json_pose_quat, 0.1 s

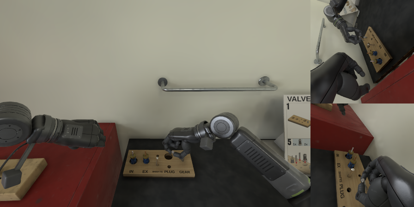R 543 18 79, -9 27 -96, 44 88 21, 0, tips 18 35 106, 19 54 108, 6 45 63, -10 43 56, -22 42 51. L 470 264 167, 56 12 -82, -21 98 0, 9, tips 15 -30 124, 15 -64 126, 7 -44 74, -10 -40 66, -21 -39 60. Base. Head 9 20. Camera 164 15 502, 87 14 -48, 15 -99 -2
{"right": {"position": [0.543, 0.018, 0.079], "rotation": [0.072, -0.217, -0.966, -0.123], "gripper": 0.000, "thumb": [0.018, 0.035, 0.106], "index": [0.019, 0.054, 0.108], "middle": [0.006, 0.045, 0.063], "ring": [-0.010, 0.043, 0.056], "little": [-0.022, 0.042, 0.051]}, "left": {"position": [0.470, 0.264, 0.167], "rotation": [0.299, -0.099, 0.949, 0.032], "gripper": 0.009, "thumb": [0.015, -0.030, 0.124], "index": [0.015, -0.064, 0.126], "middle": [0.007, -0.044, 0.074], "ring": [-0.010, -0.040, 0.066], "little": [-0.021, -0.039, 0.060]}, "base": [0.000, 0.000, 0.000], "head": [0.148, 0.351]}

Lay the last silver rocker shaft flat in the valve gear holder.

{"right": {"position": [0.549, 0.027, 0.081], "rotation": [0.119, -0.251, -0.951, -0.135], "gripper": 0.001, "thumb": [0.018, 0.038, 0.104], "index": [0.020, 0.050, 0.105], "middle": [0.007, 0.045, 0.063], "little": [-0.021, 0.042, 0.051]}, "left": {"index": [0.015, -0.065, 0.125], "middle": [0.007, -0.043, 0.074]}}
